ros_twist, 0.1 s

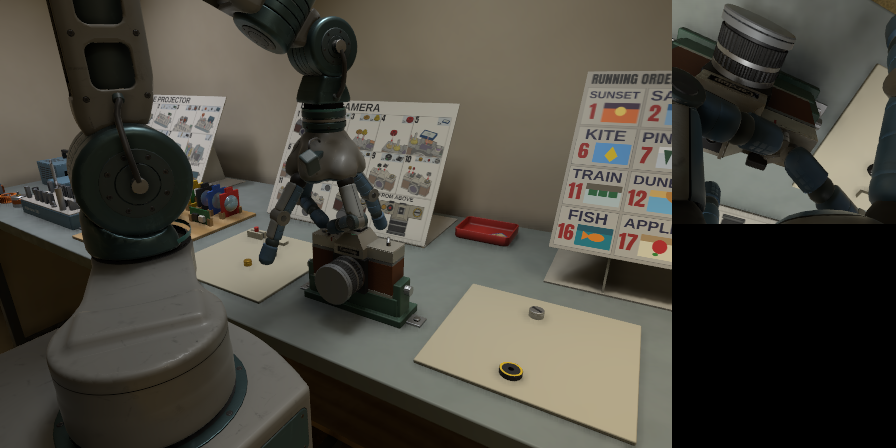R 381 50 107, 0 0 -100, 32 95 0, 9, tips 0 -14 128, 101 0 154, 0 14 128, -101 0 154. Base. Camera -90 -313 350, 75 56 -35, 59 -81 -3

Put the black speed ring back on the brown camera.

twist: {linear: {x: 0.000, y: 0.000, z: 0.000}, angular: {x: 0.00, y: 0.00, z: 0.00}}
gripper: {position: 0.013}
thumb: {thumb_x: 0.000, thumb_y: 0.000, thumb_z: 0.000}
index: {index_x: 0.026, index_y: 0.000, index_z: -0.020}
middle: {middle_x: 0.000, middle_y: 0.000, middle_z: 0.000}
ring: {ring_x: -0.024, ring_y: 0.000, ring_z: -0.024}
cmd_vel: {linear: {x: 0.000, y: 0.000}, angular: {z: 0.00}}
